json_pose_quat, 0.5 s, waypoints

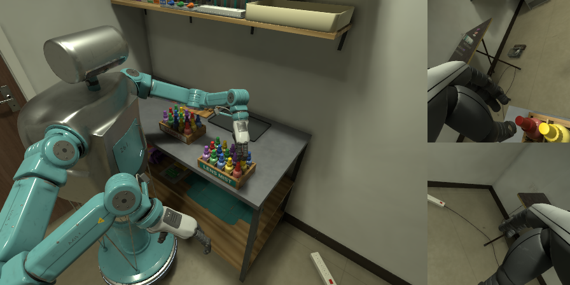R 438 -349 200, 0 0 -100, 100 0 0, 96, tips 15 -12 123, 21 106 124, 4 106 125. L 563 50 165, 3 -5 -100, -33 94 -5, 26, tips 15 -27 124, 23 -68 126, 6 -67 126. Base. Camera 548 -621 752, -10 78 -62, 99 14 1
{"right": {"position": [0.438, -0.349, 0.200], "rotation": [0.001, -0.706, -0.708, 0.000], "gripper": 0.096, "thumb": [0.015, -0.012, 0.123], "index": [0.021, 0.106, 0.124], "middle": [0.004, 0.106, 0.125]}, "left": {"position": [0.563, 0.050, 0.165], "rotation": [0.013, -0.170, 0.985, -0.025], "gripper": 0.026, "thumb": [0.015, -0.027, 0.124], "index": [0.023, -0.068, 0.126], "middle": [0.006, -0.067, 0.126]}, "base": [0.000, 0.000, 0.000]}

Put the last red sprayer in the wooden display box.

{"left": {"position": [0.561, 0.051, 0.177], "rotation": [0.012, -0.170, 0.985, -0.025], "gripper": 0.034, "thumb": [0.015, -0.020, 0.125], "index": [0.023, -0.073, 0.126], "middle": [0.007, -0.073, 0.126]}}
